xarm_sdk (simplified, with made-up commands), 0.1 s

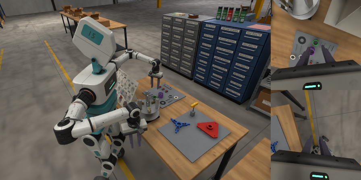R 399 -328 1028, 0 0 -100, -86 -50 0, 30. L 395 427 936, -1 0 -100, -97 25 1, 50. Base. Camera 579 -878 1789, -24 80 -56, 97 25 -5
right.set_servo_cartesian([399.3, -328.0, 1028.1, -179.8, 0.0, -59.8])
right.set_gripper_position(199)
left.set_servo_cartesian([394.7, 426.8, 935.7, 179.6, -0.3, -104.3])
left.set_gripper_position(334)
base.move(0.0, 0.0, 0.0)

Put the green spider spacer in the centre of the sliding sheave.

right.set_servo_cartesian([399.3, -328.0, 1028.1, -179.9, -0.1, -59.8])
left.set_servo_cartesian([395.9, 428.1, 885.1, 180.0, 0.0, -104.1])
left.set_gripper_position(354)
